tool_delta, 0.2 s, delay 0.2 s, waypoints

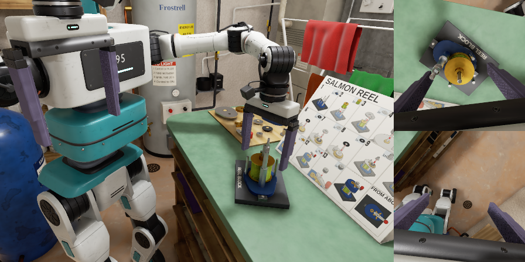R -194 186 397, 0 100 0, -53 0 -85, 128. L 189 375 598, 0 100 0, -63 0 78, 118. Base. Camera 476, 1 45 89, 100 -1 0

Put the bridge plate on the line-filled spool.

L500500499500500500500 B499500500
